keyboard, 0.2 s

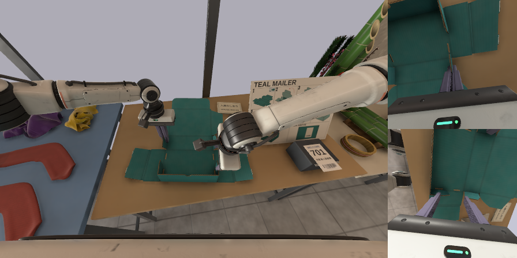R 96 451 239, 0 96 28, 1 -28 96, 75. L -132 495 353, 5 100 -2, -100 5 4, 2. Base. Head 0 50. Camera 541, 0 77 64, 100 0 0

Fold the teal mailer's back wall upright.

L> r3 s8 i9 x2
